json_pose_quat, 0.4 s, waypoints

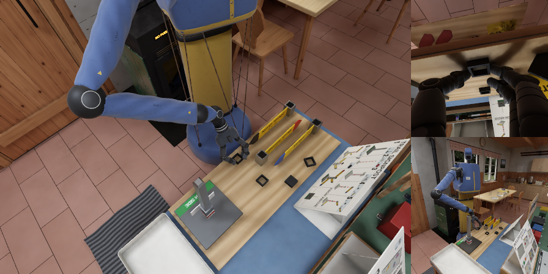R 611 -74 794, 52 23 -82, -23 96 13, 36, tips 0 -30 175, 15 30 177, -15 28 177. Base. Camera 1137 -294 1922, -52 8 -85, 30 95 -10
{"arm": {"position": [0.611, -0.074, 0.794], "rotation": [0.281, -0.093, 0.951, 0.094], "gripper": 0.036, "thumb": [0.000, -0.030, 0.175], "index": [0.015, 0.030, 0.177], "middle": [-0.015, 0.028, 0.177]}, "base": [0.000, 0.000, 0.000]}

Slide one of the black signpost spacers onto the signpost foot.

{"arm": {"position": [0.611, -0.074, 0.795], "gripper": 0.017, "thumb": [0.000, -0.022, 0.174], "index": [0.015, 0.020, 0.176], "middle": [-0.015, 0.021, 0.176]}}
